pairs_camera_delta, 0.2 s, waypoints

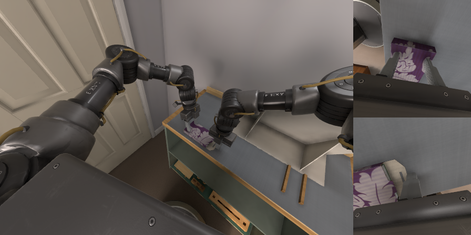R 216 149 609, 7 72 69, 73 44 -53, 0. L 90 46 671, 19 78 59, 68 -54 50, 56. Base. Camera 571, 0 -68 -74

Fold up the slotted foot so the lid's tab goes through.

R: position x=-3 y=-7 z=-3 rotation rx=+0.5 ry=-0.4 rz=+0.3 | L: position x=-1 y=+2 z=+2 rotation rx=-0.3 ry=+0.0 rz=+0.1 grip=+1 | base forward=+0 left=+0 turn_left=+0.0
